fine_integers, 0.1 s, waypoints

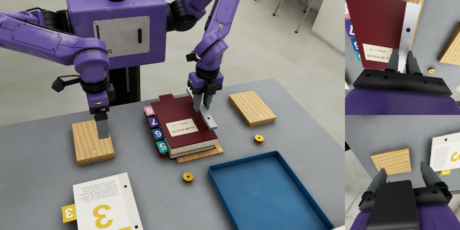R 470 -143 136, 0 0 -100, 100 -1 0, 94. L 452 179 104, -1 0 -100, 1 100 0, 23. Base. Camera 1090 -183 726, -68 28 -68, 33 94 6
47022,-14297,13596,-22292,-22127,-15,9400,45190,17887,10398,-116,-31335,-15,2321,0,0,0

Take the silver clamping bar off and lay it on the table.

47031,-14269,13641,-22125,-22112,-62,9400,45191,19732,11325,27,-31342,-9,103,-3,-1,-1
